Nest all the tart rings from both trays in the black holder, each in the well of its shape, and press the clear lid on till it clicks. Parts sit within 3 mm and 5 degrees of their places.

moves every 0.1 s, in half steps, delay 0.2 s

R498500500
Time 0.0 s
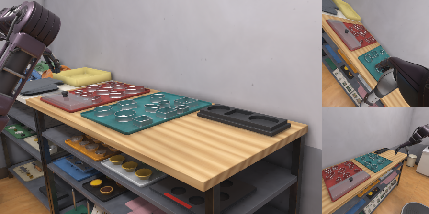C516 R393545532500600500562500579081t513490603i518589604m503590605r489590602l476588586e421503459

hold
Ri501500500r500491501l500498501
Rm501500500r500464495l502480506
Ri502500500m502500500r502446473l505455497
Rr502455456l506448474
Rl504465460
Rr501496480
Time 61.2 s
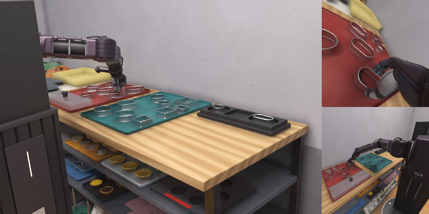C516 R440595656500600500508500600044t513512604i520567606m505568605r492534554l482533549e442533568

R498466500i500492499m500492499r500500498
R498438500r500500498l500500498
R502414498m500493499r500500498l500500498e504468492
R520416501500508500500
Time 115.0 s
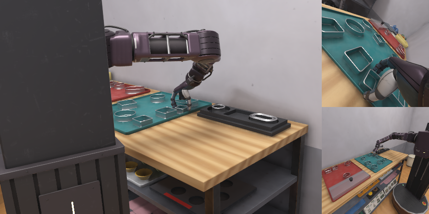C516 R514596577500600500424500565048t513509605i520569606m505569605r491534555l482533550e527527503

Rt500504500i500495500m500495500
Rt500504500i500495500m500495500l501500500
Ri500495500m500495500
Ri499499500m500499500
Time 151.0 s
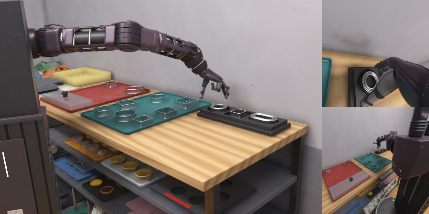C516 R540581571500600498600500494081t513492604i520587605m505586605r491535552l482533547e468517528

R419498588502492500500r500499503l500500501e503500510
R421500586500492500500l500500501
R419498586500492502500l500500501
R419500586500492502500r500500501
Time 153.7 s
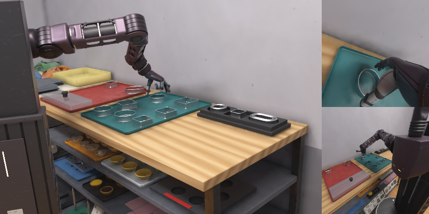C516 R490595626500600500599500512081t513492604i520586605m505586605r491533555l482533550e472515565

hold
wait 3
R500498498
hold
hold
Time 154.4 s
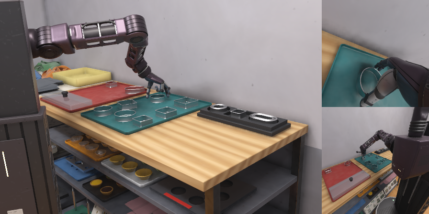C516 R490595626500600500599500512081t513492604i520586605m505586605r491533555l482533550e472515565

hold
Rt500507501i500494500m500495500
Rt500508501
Ri500494500m500495500
Rt499504500i500495500m500495500
Rt499500500i500498500m500499500
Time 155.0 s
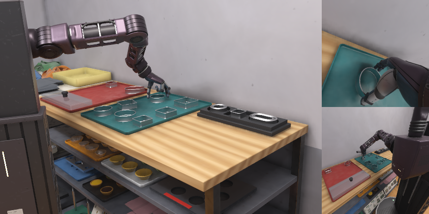C516 R490595626500600500599500512071t513498605i520581605m505582605r491533555l482533550e472515565

Rt500505501i500497501m500498500l500500499
Rt501511501i499495501m500497500r500500498l501500498
Rt501514501i499494501m500495500
R498496500t501512501i499493501r500500497l501501498
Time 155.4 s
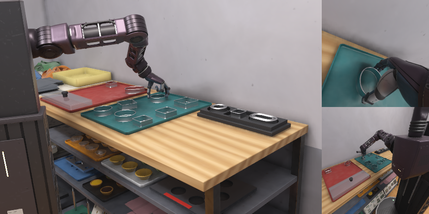C516 R490595626500600500599500512069t512499605i520580605m505580605r491533555l482533550e472515565

R498476500i499492501m500494500l501500498
R500450498r500500498
R507422490500502500500r500500498l500500498
R517412479t501512500i500493500r500500498l500500498
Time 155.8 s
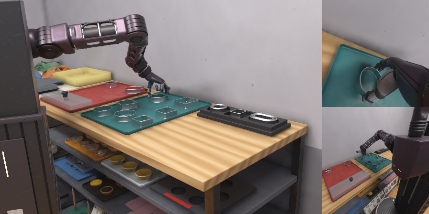C516 R490593626500600500599500512067t513500605i520579606m505579605r492533553l483533547e472513563

R540432454500504500500
R560462431500506500500m500496500r500500498l500500498
R572488418500508500500
R575496416500508500500
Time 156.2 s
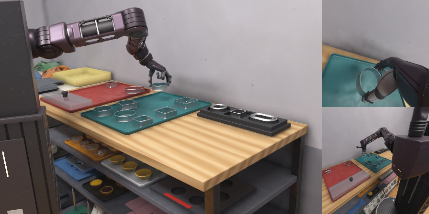C516 R495579620500600500599500510067t513500605i520579605m505579605r492533551l482533545e471505553

R577498416500508500500t500512501r500501498l500501499
R575498414500508500500e492488456
R575498416500508500500
R577498414500508500500
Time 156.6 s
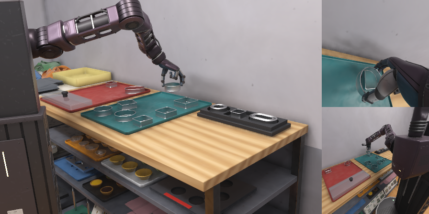C516 R512578601500600500600500504067t513500605i520579605m505579605r492534548l482534543e469500544

R577498416500508498500
R575498416500508498500
R573498416500508498500
R575498416498508500500r500501499l500501499
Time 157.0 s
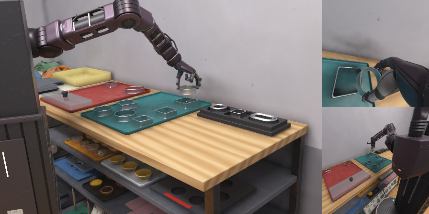C516 R527578585500600501600500499067t513500605i520579605m505579605r492534548l482534543e468499538

R574498418498508500500
R570498422500508498500
R562500429500508498500
R549502445r500501500
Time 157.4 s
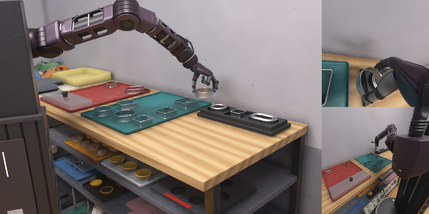C516 R540578570499600500600501495067t513500605i520579605m505579605r492535547l482535542e468503536

R528502469
R511502489
hold
hold
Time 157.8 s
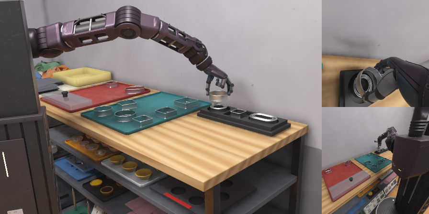C516 R549579561500600501600500492067t513500605i520579605m505579605r492535547l482535542e469508535

hold
hold
hold
R494498504
hold
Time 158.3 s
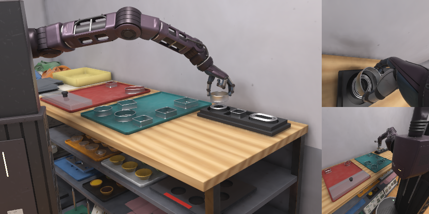C516 R549579561500600500600500492067t513500605i520579605m505579605r492536547l482535542e469508535

R496498502
hold
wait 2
R496512504492502500500
R494524506484500497500
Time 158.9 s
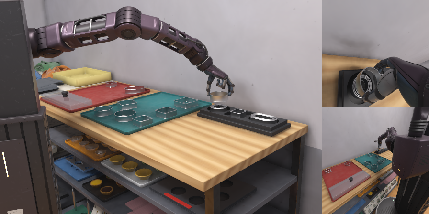C516 R549579561500600500600500492067t513500605i520579605m505579605r492536547l482535542e469508535

R496530508486500497500
R496524506
R498516502498500500500
R496512500
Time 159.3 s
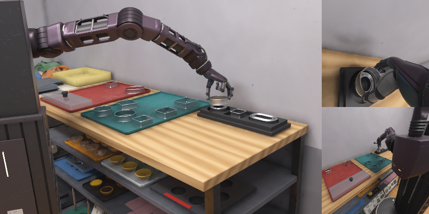C516 R549584562501600493600498491067t513500605i520579605m505579605r492536547l482535542e470509540

R496506498
R496504498
R496504498
R496508502
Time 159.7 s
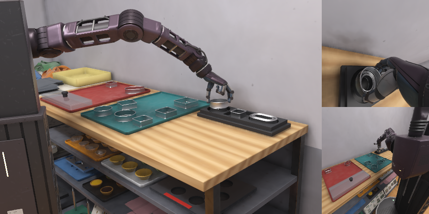C516 R549586561501600493600498492067t513500605i520579605m505579605r492536547l482535542e470510540

R496506502
hold
R498500502
hold
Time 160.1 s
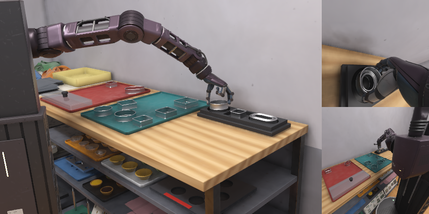C516 R549588561501600493600498492067t513500605i520579605m505579605r492536547l482535542e471511540

hold
R496498502
hold
R496502500504500500500
R496512498510500499500
R496518498512500499500
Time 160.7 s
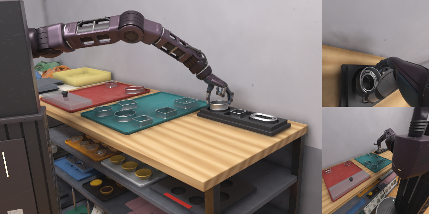C516 R549588561501600493600498492067t513500605i520579605m505579605r492536547l482535542e471511540

R496518498
R496512500504502500500
hold
R496500502500500500500
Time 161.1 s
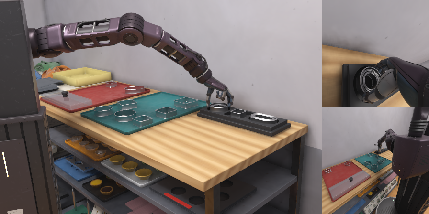C516 R549591561501600499600499492067t513500605i520579605m505579605r492536547l482535542e471514539

hold
hold
R496500502t501509501i499495501
Rt500503500i500498500m500499500
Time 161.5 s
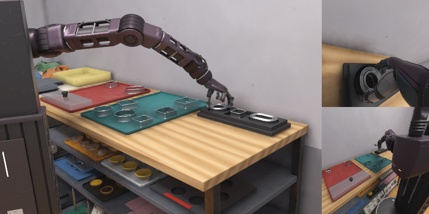C516 R549592561501600499600499491067t513500605i520579605m505579605r492536547l482535542e471514539

Rt500499500i500501500m500501500
R496496502t500497500i500503500m500503500
R496488502t500496500i500505500m500505500
R496478500
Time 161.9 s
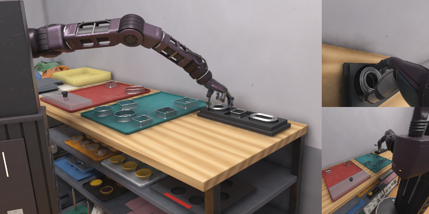C516 R549592561501600499600499491070t513498605i520581605m505580605r492536547l482535542e471514539

R496470500r500499502l500500502
R498468500r500499505l500499502
R498478502t500499500l501498505
Rl500499503
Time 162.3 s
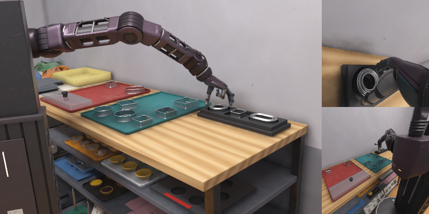C516 R549587561501600499600499491077t513495605i520585605m505584605r492534550l481534544e470511538

R496496502r500500502l501498503
Rl501499502
Rm501500500r500500502l501499502
R494488504t500505500i500494500m501495500r500499503l500500503
R490468507500502500500
